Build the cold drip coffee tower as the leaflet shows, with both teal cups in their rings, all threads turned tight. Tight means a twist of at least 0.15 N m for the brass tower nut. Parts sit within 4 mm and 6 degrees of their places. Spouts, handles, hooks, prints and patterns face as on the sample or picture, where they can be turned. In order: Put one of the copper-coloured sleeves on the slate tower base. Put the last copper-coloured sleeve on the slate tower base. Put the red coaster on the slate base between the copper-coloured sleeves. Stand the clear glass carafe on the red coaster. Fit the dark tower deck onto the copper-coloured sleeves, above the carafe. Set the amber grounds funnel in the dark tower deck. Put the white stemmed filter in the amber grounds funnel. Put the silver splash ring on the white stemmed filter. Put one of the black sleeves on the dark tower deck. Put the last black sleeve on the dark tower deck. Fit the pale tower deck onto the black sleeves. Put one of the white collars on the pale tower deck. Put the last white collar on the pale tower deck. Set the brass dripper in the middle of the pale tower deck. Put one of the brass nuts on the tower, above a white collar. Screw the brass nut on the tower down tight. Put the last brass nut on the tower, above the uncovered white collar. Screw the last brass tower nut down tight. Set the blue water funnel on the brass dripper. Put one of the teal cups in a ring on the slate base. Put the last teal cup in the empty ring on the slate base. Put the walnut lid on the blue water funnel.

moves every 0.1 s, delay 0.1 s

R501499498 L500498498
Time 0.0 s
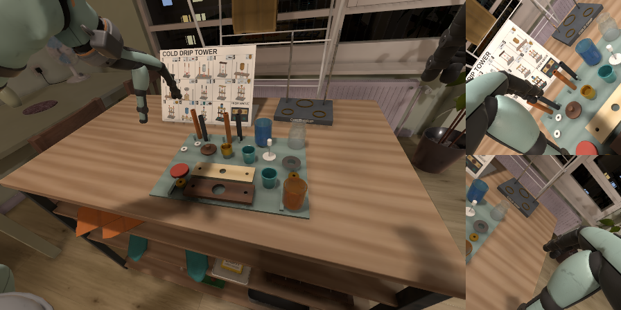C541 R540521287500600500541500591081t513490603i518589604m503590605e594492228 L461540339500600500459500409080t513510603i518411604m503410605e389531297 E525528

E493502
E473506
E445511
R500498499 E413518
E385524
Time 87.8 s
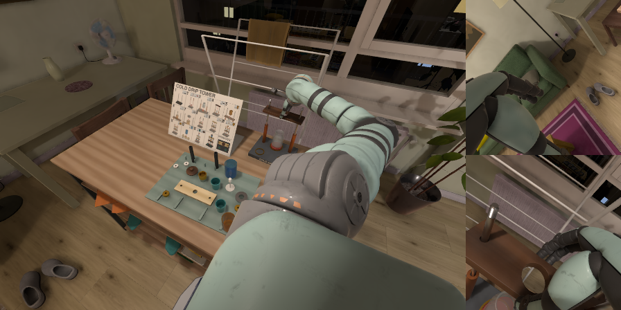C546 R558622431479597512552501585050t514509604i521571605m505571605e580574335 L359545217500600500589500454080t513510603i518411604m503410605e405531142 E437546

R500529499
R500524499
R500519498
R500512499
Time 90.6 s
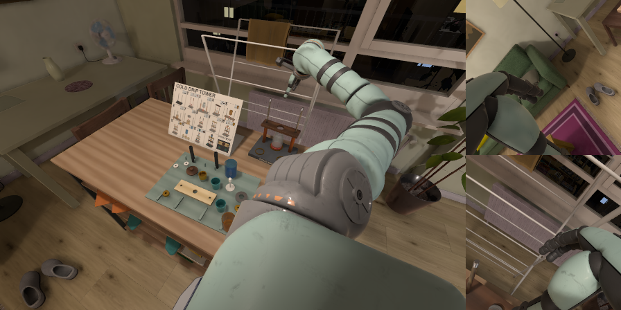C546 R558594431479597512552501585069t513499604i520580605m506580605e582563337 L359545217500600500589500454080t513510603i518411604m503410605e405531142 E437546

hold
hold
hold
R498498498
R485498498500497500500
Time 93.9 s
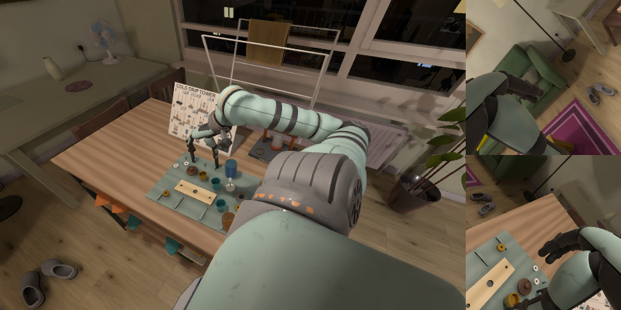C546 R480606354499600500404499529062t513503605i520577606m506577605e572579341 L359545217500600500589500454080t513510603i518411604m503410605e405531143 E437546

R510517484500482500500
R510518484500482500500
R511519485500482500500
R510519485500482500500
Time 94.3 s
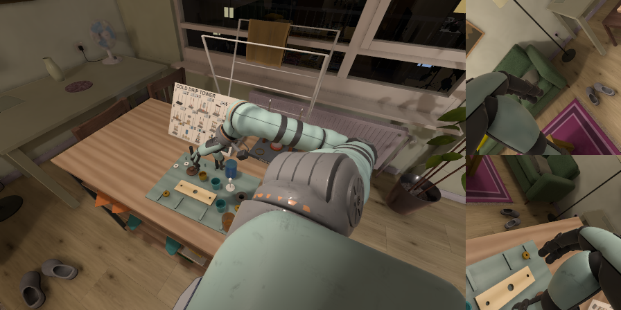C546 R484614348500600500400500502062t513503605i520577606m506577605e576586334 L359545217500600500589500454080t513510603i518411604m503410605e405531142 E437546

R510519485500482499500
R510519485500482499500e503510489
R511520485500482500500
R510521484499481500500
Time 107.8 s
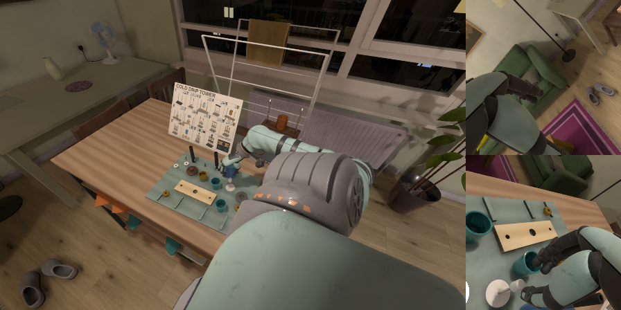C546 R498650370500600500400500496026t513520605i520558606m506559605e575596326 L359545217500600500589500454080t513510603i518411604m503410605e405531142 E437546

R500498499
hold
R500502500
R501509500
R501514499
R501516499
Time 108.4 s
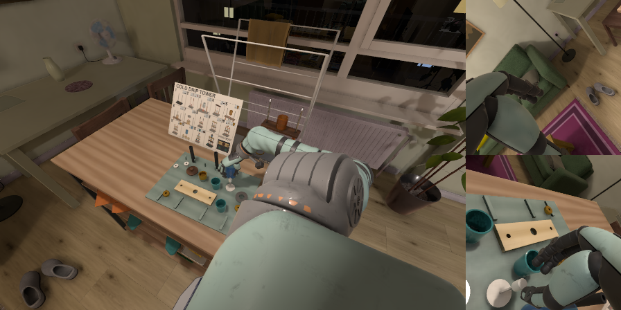C546 R498652370500600500400500496026t513520605i520558606m506559605e575597326 L359545217500600500589500454080t513510603i518411604m503410605e405531143 E437546

R501514500
R500508500
R500503499
hold
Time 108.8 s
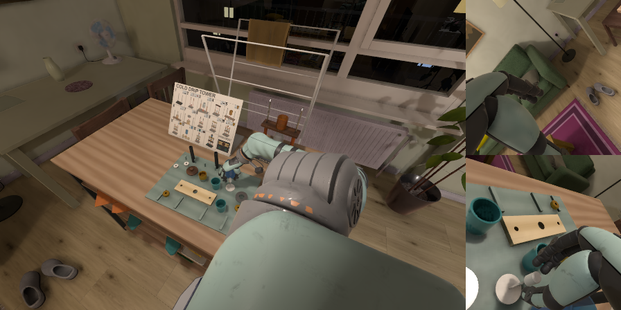C546 R499658370500600500400500496026t513520605i520558606m506559605e573600325 L359545217500600500589500454080t513510603i518411604m503410605e405531142 E437546

hold
Rt500503500i500496500m500498500
Rt500506500i500494500m500495500
Ri500494500
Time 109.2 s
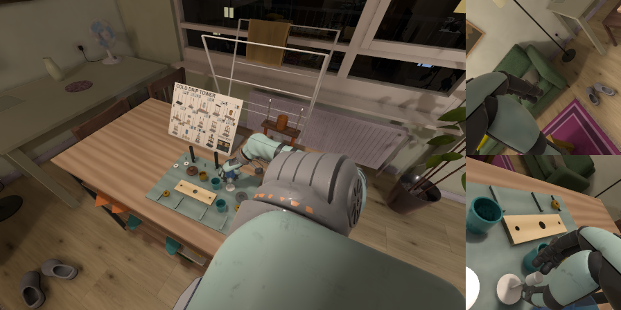C546 R499658370500600500400500496023t513522605i520556606m506558605e573600325 L359545217500600500589500454080t513510603i518411604m503410605e405531142 E437546

Rt500505500i500494500m500495500
Rt500505500i500494500m500495500
Rt500505500i500494500m500495500
Rt500505500i500493500m500495500
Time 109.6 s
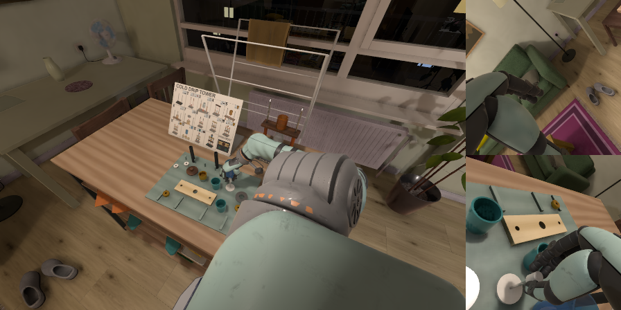C546 R499658370500600500400500496010t513528605i520549606m506551605e573600324 L359545217500600500589500454080t513510603i518411604m503410605e405531142 E437546

Rt500500499i500497500m500497500
Rt500505498i499497498m500499499
Rt501510497i498496498m499497498
Rt501511497i499497498
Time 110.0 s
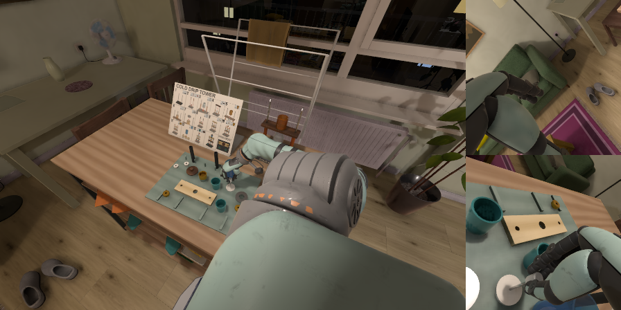C546 R499658370500600500400500496007t513528605i520546606m506549605e573600325 L359545217500600500589500454080t513510603i518411604m503410605e405531143 E437546

Ri499496498
Ri499495498
hold
hold
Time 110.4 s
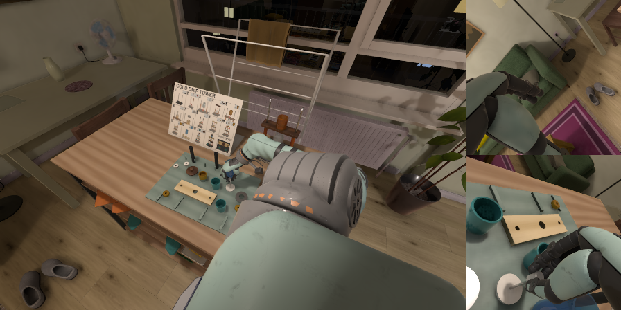C546 R499658370500600500400500496006t513530604i520547605m505549605e573600324 L359545217500600500589500454080t513510603i518411604m503410605e405531142 E437546

R500490499
R500479500
R501465500
R502453501e512477508
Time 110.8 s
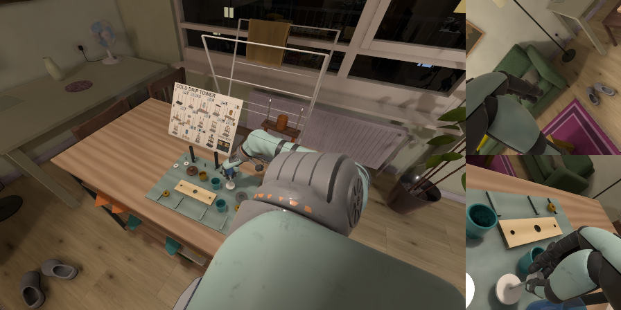C546 R499652370500600500400500496006t513530604i520547606m505550605e574598325 L359545217500600500589500454080t513510603i518411604m503410605e405531142 E437546

R507449506500503501500
R513450513499507501500
R520455519499510500500
R524460525500512500500
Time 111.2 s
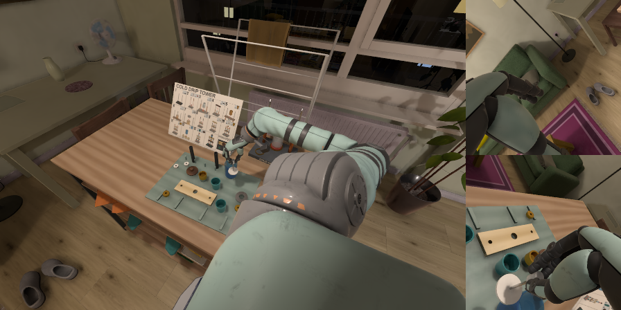C546 R503631374499600500400499503006t513530604i520547606m505550605e580586329 L359545217500600500589500454080t513510603i518411604m503410605e405531143 E437546

R528465529501514500500
R531469531501516500500
R532473532500517500500
R533476534500517500500
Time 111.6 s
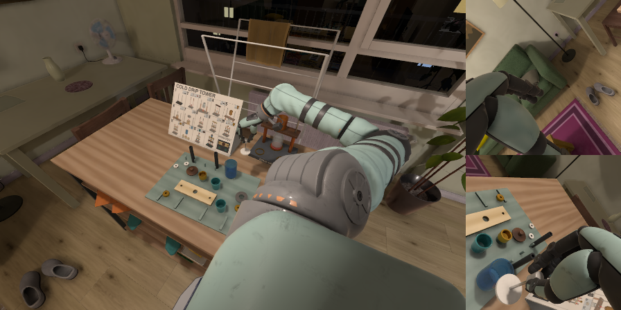C546 R515617387499600501403499525006t513530604i520547606m505550605e585576328 L359545217500600500589500454080t513510603i518411604m503410605e405531142 E437546

R534479535501517499500
R535481535501518499500
R535483536501518500500
R535486536501518500500
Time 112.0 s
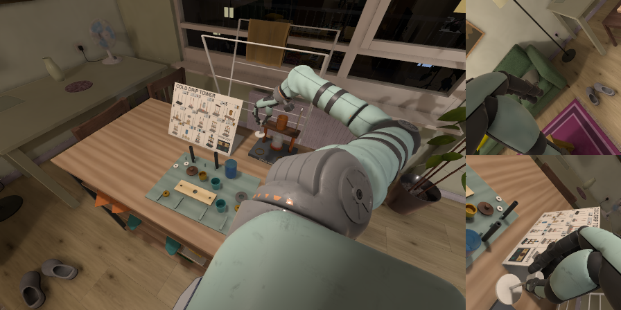C546 R530608403499600501413499550006t513530604i520547606m505550605e586570329 L359545217500600500589500454080t513510603i518411604m503410605e405531142 E437546

R536488536501519499500
R536491536502519499500
R535494536502518500500
R534498534501518500500
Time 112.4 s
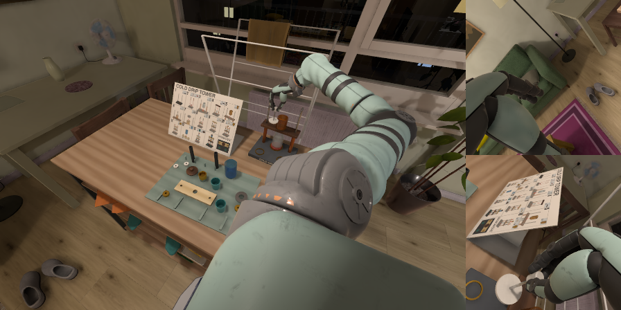C546 R546604419499600502430498571006t513530604i520547606m505550605e584567333 L359545217500600500589500454080t513510603i518411604m503410605e405531142 E437546

R528503528501515499500
R520506521501511499500
R511507511501506499500
R505505504501503499500
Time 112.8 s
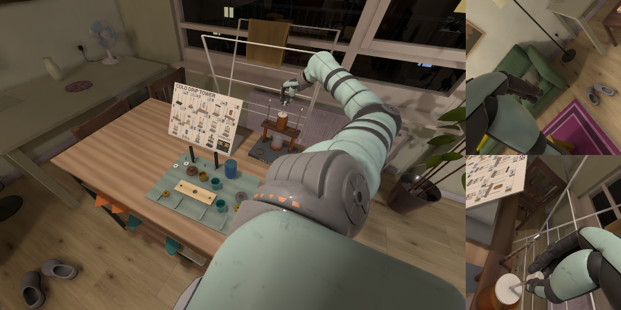C546 R557606430499600502445498584006t513530604i520547606m505550605e580566338 L359545217500600500589500454080t513510603i518411604m503410605e405531142 E437546

R502502500
hold
hold
hold
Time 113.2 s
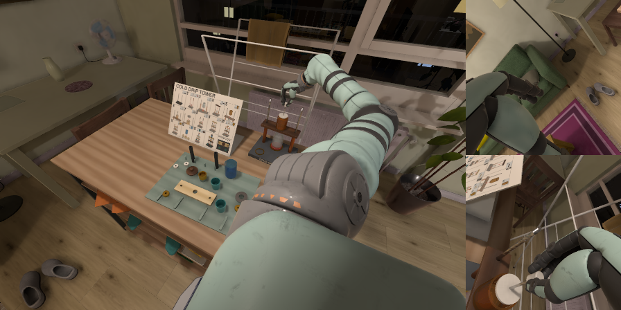C546 R557607431500600503447498585006t513530604i520547606m505550605e579567339 L359545217500600500589500454080t513510603i518411604m503410605e405531142 E437546

R500506499
R500514499
R500518499
R500521498
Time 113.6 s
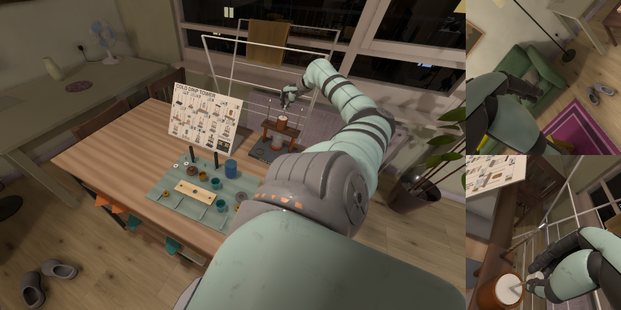C546 R558612431500600503447498585006t513530604i520547606m505550605e579569339 L359545217500600500589500454080t513510603i518411604m503410605e405531142 E437546

R499520499
R500517499t500508498m500496498
R500510499
R500505498
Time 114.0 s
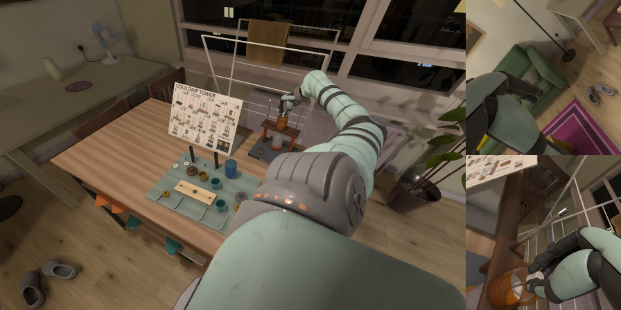C546 R557620431500600503447498585006t512530604i520547606m505549605e577574339 L359545217500600500589500454080t513510603i518411604m503410605e405531142 E437546

hold
R500499499
R500498499
hold
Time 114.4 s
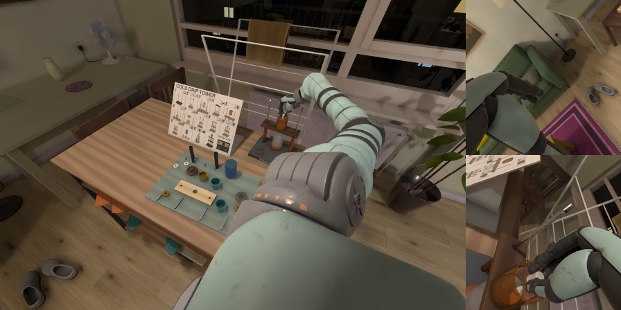C546 R558622431500600503447498585006t512530605i520546605m505549605e577575339 L359545217500600500589500454080t513510603i518411604m503410605e405531142 E437546

Rt501506498i499496499m500497499
Rt500502500i500499500m500499500
R500497499t500499500i500501500m500501500
Rt500499500i500501500m500501500
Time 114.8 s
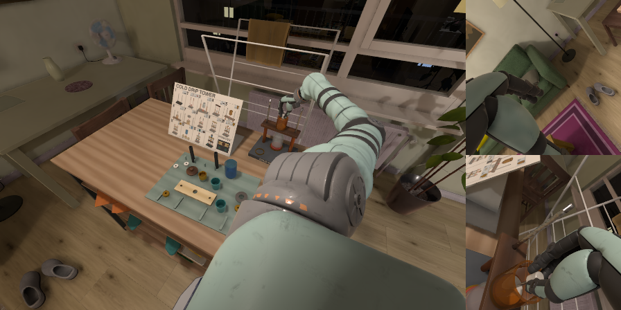C546 R558622431500600503447498585007t512529605i520547606m505550605e577575339 L359545217500600500589500454080t513510603i518411604m503410605e405531142 E437546

R500496499t500498500i500502500m500502500
Rt500498500i500503500m500503500
R500495499t500495500i500507500m500506500
R500490499t501493500i500510500m500508500
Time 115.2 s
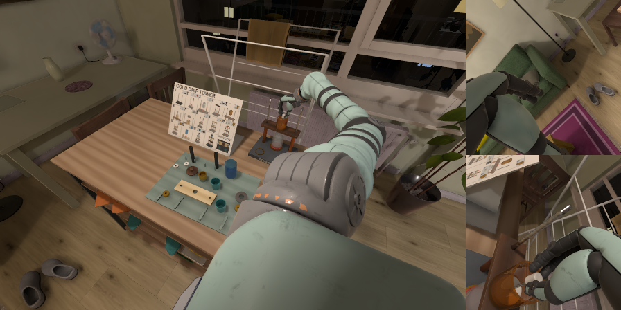C546 R558621431500600503447498585012t512527605i520550606m505553605e577575339 L359545217500600500589500454080t513510603i518411604m503410605e405531142 E437546

R498484497m500505500
R493484489
R487488479t500499500i500500499m500499500
R481497468t500495500i500505500m500504500
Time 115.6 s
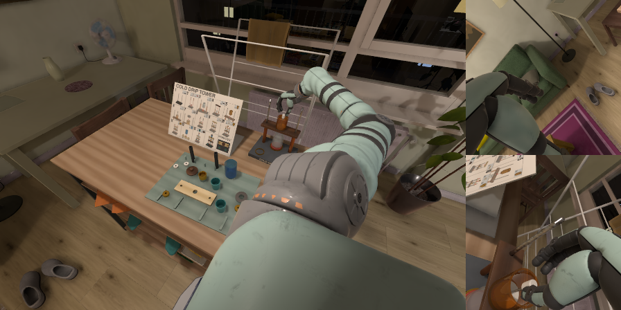C546 R555616428500600503447498585026t513521605i520558606m505559605e579572337 L359545217500600500589500454080t513510603i518411604m503410605e405531142 E437546

R476505459t500489500i500511500m500510500
R473511456t500485500i500515500m500515500
R473514457498499500500t500485500i500515500m500515500e511516475
R474517458e507522477
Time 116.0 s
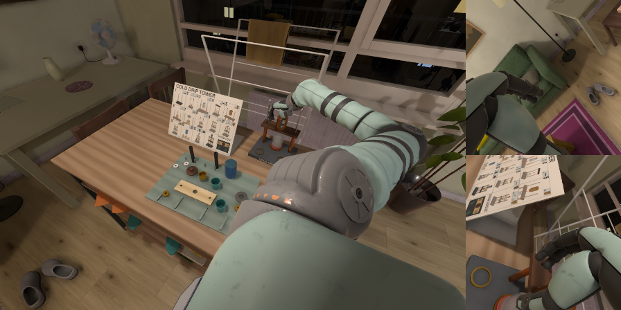C546 R545619411501600503447498585049t512509605i520571606m505570606e588571326 L359545217500600500589500454080t513510603i518411604m503410605e405531143 E437546

R473518459499500501500e506517478
R474519459e505515479
R474520460
R474522460
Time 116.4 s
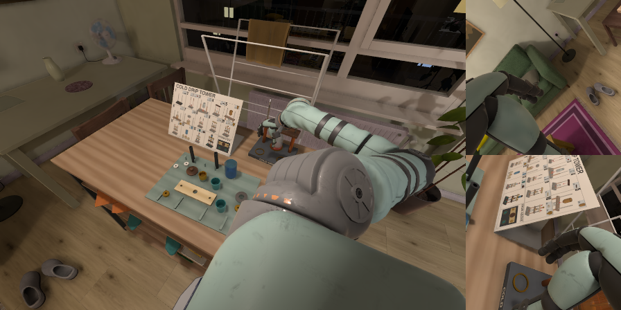C546 R534628393501600502447499585064t512501605i520578606m505577605e591579316 L359545217500600500589500454080t513510603i518411604m503410605e405531142 E437546

R475522461
R476524462
R476525463498500500500
R477527464
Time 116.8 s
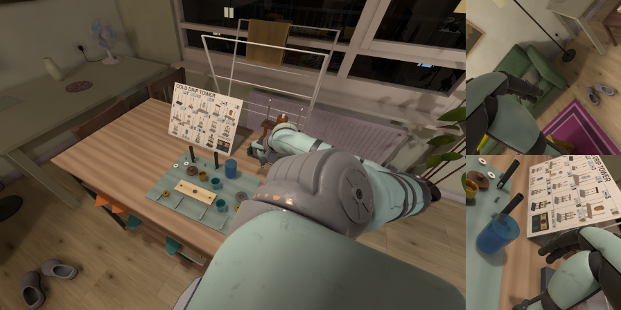C546 R522639377500600502447499585064t512501605i520578606m505578605e590589308 L359545217500600500589500454080t513510603i518411604m503410605e405531143 E437546

R478529465e486530475
R479531468e484530473
R482533472e484526476
R488530480e487519482
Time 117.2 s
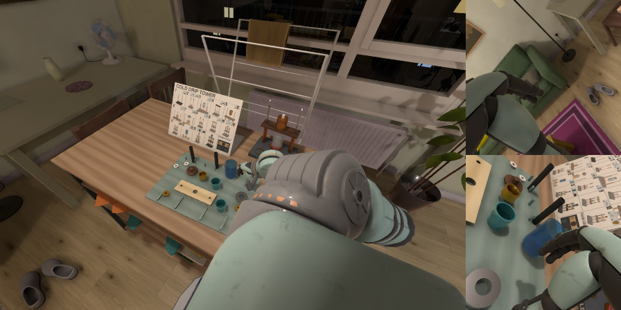C546 R513653362500600501447500585064t512501605i520578606m505578605e584601298 L359545217500600500589500454080t513510603i518411604m503410605e405531143 E437546

R493524488e490512488
R497515495e494506493
R500507499e497503497
R500502500
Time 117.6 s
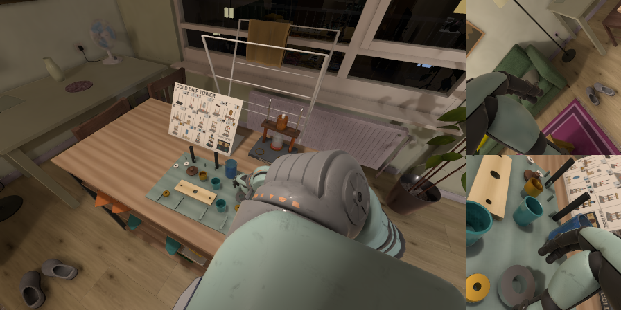C546 R510662357500600501447500585064t512501605i520578606m505578605e579608292 L359545217500600500589500454080t513510603i518411604m503410605e405531143 E437546

R500500500
hold
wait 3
R501499501
hold
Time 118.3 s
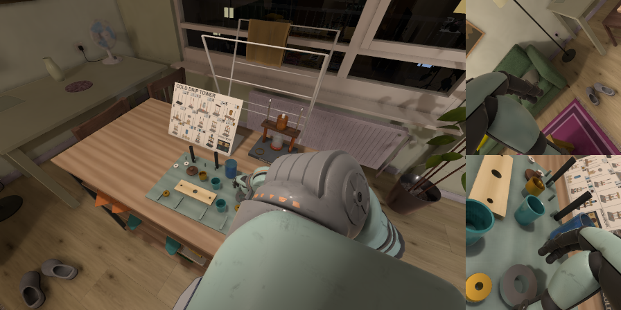C546 R510662357500600500447500585064t512501605i520578606m505578605e579608291 L359545217500600500589500454080t513510603i518411604m503410605e405531143 E437546

R501500501
hold
hold
R500504500
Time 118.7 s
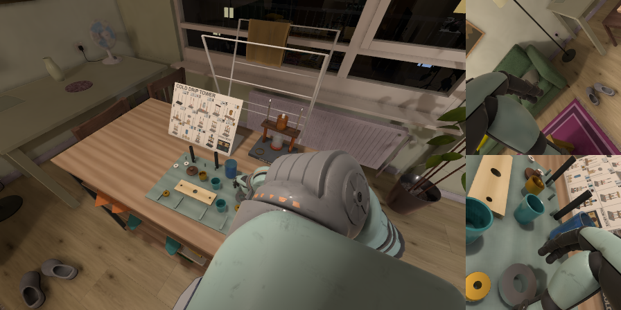C546 R510663358500600500447500585064t512501605i520578606m505578605e579608292 L359545217500600500589500454080t513510603i518411604m503410605e405531143 E437546

R500510499
R500514499
R500514500
R500510500
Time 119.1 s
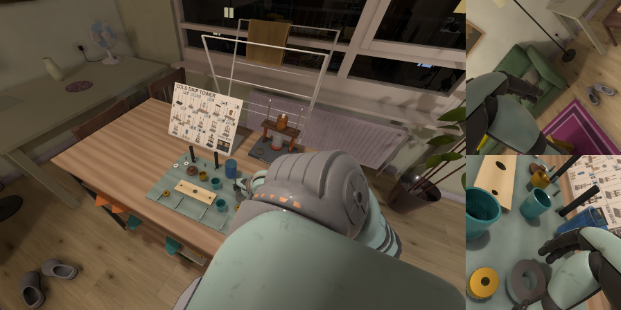C546 R510668357500600500447500585064t512501605i520578606m505578605e578609291 L359545217500600500589500454080t513510603i518411604m503410605e405531143 E437546

R500505500
R500501500499500501500
hold
R500499500
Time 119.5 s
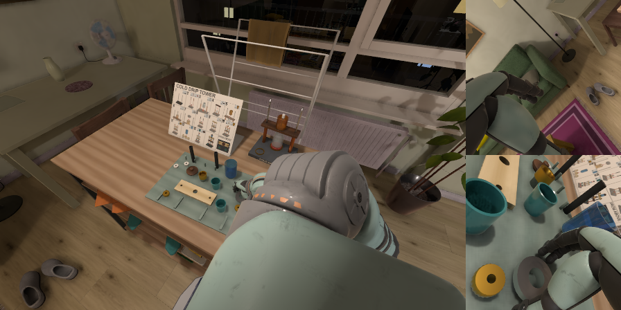C546 R510670357500600500447500585064t512501605i520578606m505578605e577610291 L359545217500600500589500454080t513510603i518411604m503410605e405531143 E437546

Ri500499500m500497500
Rt500502500i500497500m500495500
hold
Ri500497500m500495500
Rt500502500i500497500m500495500
Ri500497500m500495500
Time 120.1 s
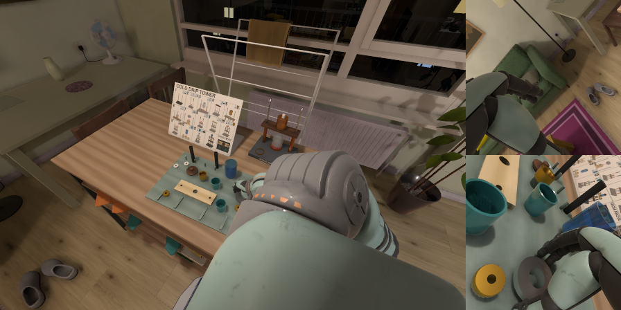C546 R510670357500600500447500585059t513503605i520575606m505573605e577610291 L359545217500600500589500454080t513510603i518411604m503410605e405531143 E437546

Rt500502500i500496500m500495500
Rm500495500
Rt500502500i500496500m500495500
Rt500502500i500496500m500495500
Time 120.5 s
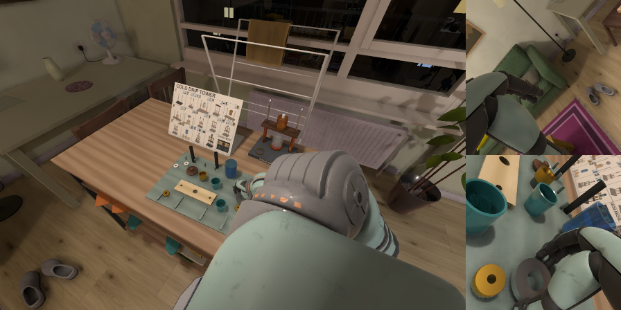C546 R510670357500600500447500585052t513505605i520571606m505566606e577610291 L359545217500600500589500454080t513510603i518411604m503410605e405531143 E437546

Rt500498500i500496500m500499500
Ri500495500
Ri500494500
Rt500498500i500494500
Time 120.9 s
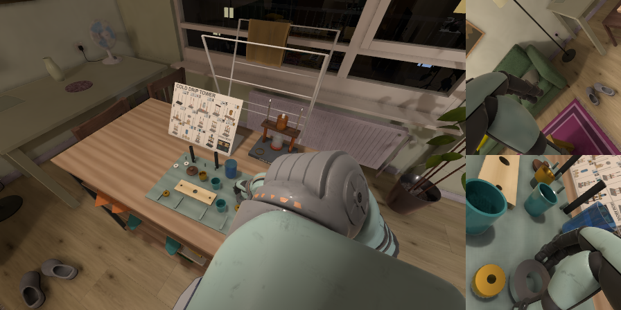C546 R510670357500600500447500585049t513503605i520566606m505564606e577610291 L359545217500600500589500454080t513510603i518411604m503410605e405531143 E437546

Ri500494500
Rt500501500i499498499m500498499
Rt501507500i499498499m500496499
Rt501512500i499497499m500495499
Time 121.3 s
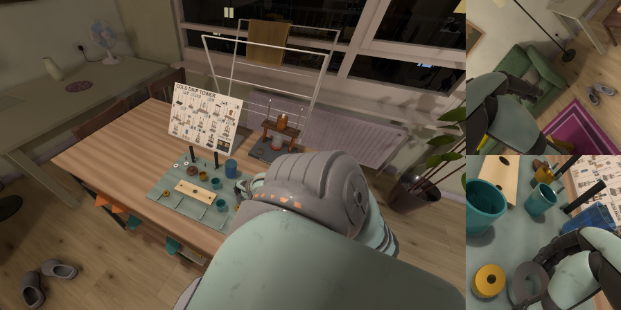C546 R510670357500600500447500585048t512501605i520560606m505564605e577610291 L359545217500600500589500454080t513510603i518411604m503410605e405531143 E437546

Ri500495499m500496499
Rt500510500i500493499m500495499
hold
Rm500495499
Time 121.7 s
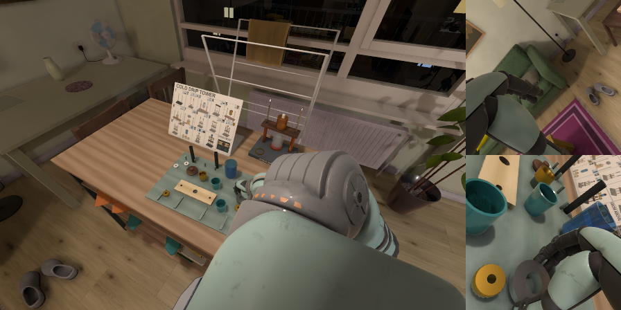C546 R510670357500600500447500585045t513504605i520561605m505562605e577610291 L359545217500600500589500454080t513510603i518411604m503410605e405531143 E437546

hold
R501497500
R502491502
R504483506500502500500
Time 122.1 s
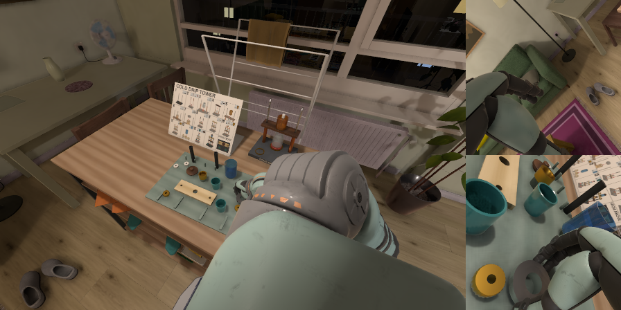C546 R510670357500600500447500585045t512504605i521560605m505561605e577610291 L359545217500600500589500454080t513510603i518411604m503410605e405531143 E437546

R509473514500506500500
R515465524500509499500
R519463530500511499500
R520464532500513500500
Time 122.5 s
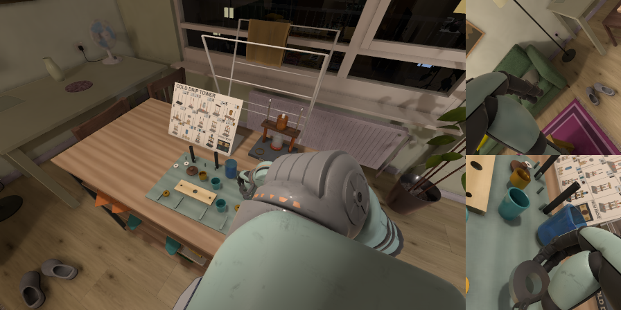C546 R514659364500600500454500589045t512504605i521560605m505561605e580607295 L359545217500600500589500454080t513510603i518411604m503410605e405531143 E437546

R521466533501514500500
R522467534501514500500
R522468534500513500500
R522468535500514500500
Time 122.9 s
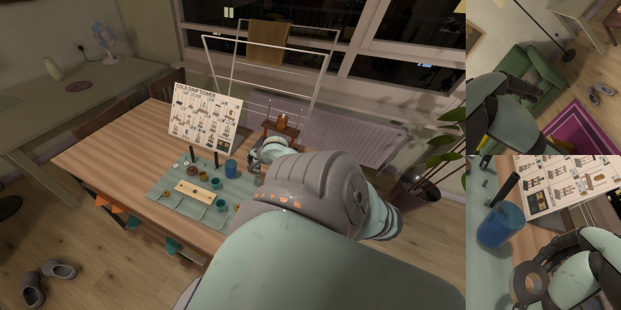C546 R522646376500600500470500595045t512504605i521560605m505561605e581603302 L359545217500600500589500454080t513510603i518411604m503410605e405531143 E437546

R522469536501514499500
R523470536501514499500
R523470536500515499500
R523471536500515499500
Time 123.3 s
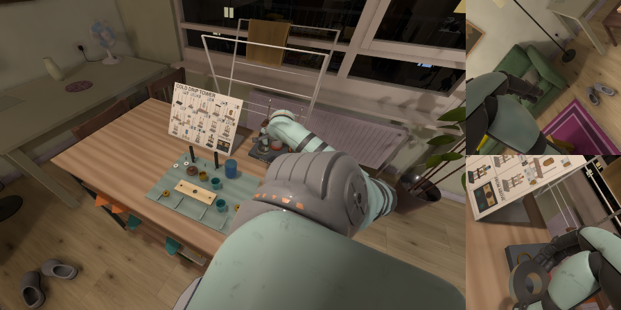C546 R533631394500600500493500600045t512504605i521560605m505561605e582598314 L359545217500600500589500454080t513510603i518411604m503410605e405531143 E437546

R524472536501515499500
R524473537501515500500
R524475538501515500500
R525477538501516499500
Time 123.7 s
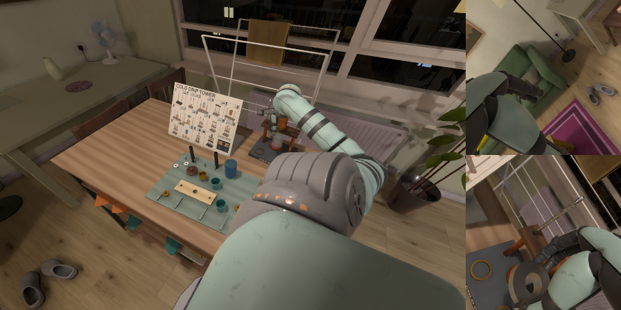C546 R544619410500600499516501599045t512504605i521560605m505561605e579591326 L359545217500600500589500454080t513510603i518411604m503410605e405531142 E437546

R526481539501516499500
R524487538501515499500
R519497529501512499500
R513507519501508499500
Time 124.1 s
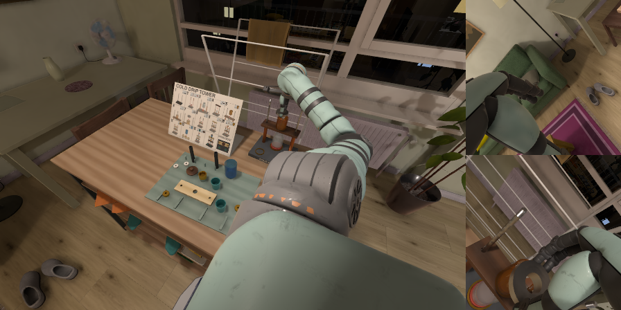C546 R555612427499600499539501592045t512504605i521560605m505561605e573584338 L359545217500600500589500454080t513510603i518411604m503410605e405531142 E437546

R507509509501504499500
R503506502
R501502499
hold
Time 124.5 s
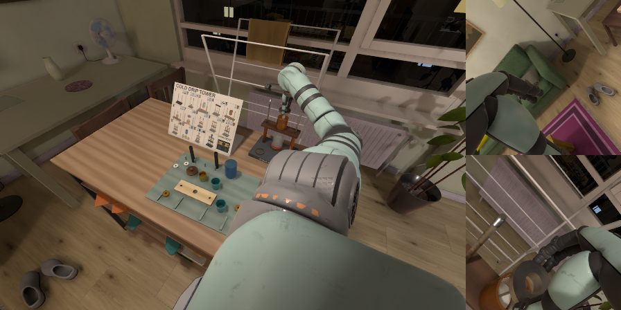C546 R559615432500600500546500589045t512504605i521560605m505561605e569583341 L359545217500600500589500454080t513510603i518411604m503410605e405531142 E437546

hold
hold
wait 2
R500498498
R500498497500501500500
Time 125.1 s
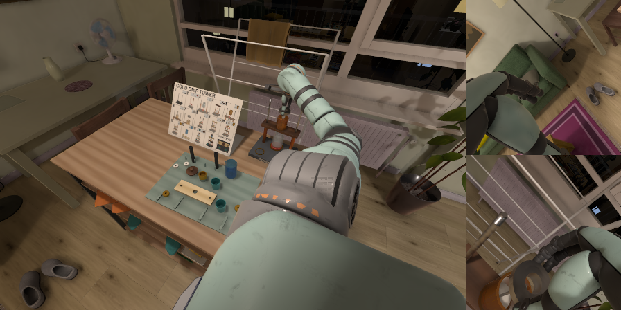C546 R558615433500600500546500589045t512504605i521560605m505561605e569584341 L359545217500600500589500454080t513510603i518411604m503410605e405531142 E437546

hold
hold
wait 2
R499500499
R499502499t502511500
